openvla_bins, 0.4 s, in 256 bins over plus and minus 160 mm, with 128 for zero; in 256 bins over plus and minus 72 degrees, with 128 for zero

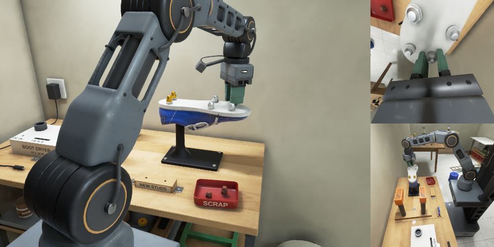R 142 -74 826, 0 92 38, -30 -36 88, 23. Base. Camera 1203, -1 -92 -39

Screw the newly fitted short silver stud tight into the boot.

128 128 128 128 45 94 61 128 128 128
